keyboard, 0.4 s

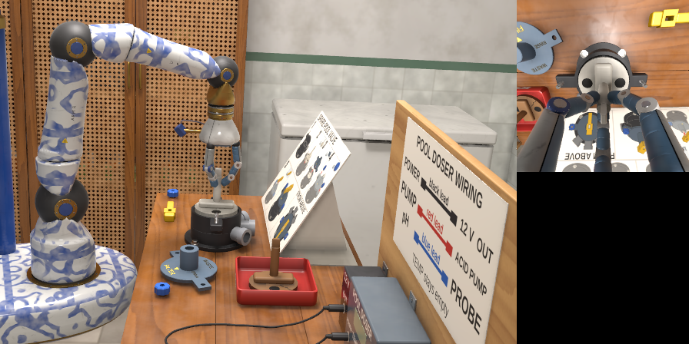R -67 514 1566, 0 100 0, 46 0 89, 13, tips 0 -13 147, 13 8 147, -12 8 147. Camera 1507, 2 30 95, 100 -6 0

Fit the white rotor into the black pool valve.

> f1 x13 middle 0 1 0
